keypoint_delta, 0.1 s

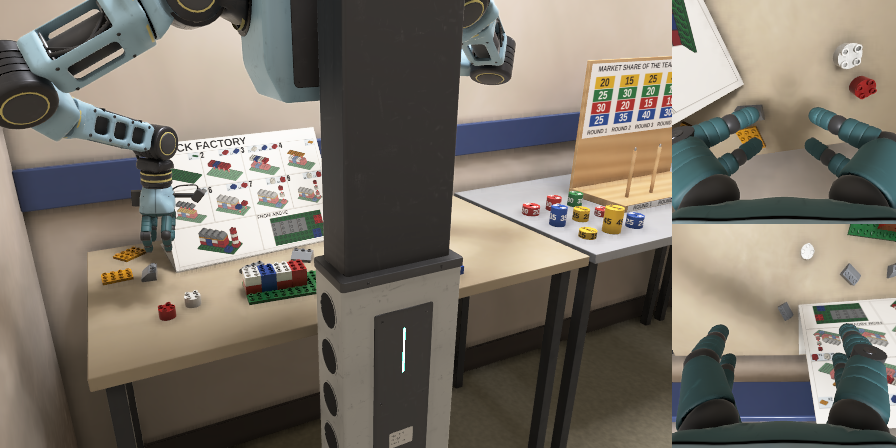R 50 253 1277, 0 100 0, -91 0 -41, 112, tips 19 -66 131, 19 66 131, -19 66 131, -19 -66 131. L -369 418 1001, -7 100 -2, 20 0 -98, 44, tips 19 30 114, 19 -30 114, -19 -30 114, -19 30 114. Base. Camera 510, -1 35 94, 100 2 0

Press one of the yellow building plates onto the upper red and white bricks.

L448517508513500507502500495t500500500i500500500m500500500r500500500 B500500500
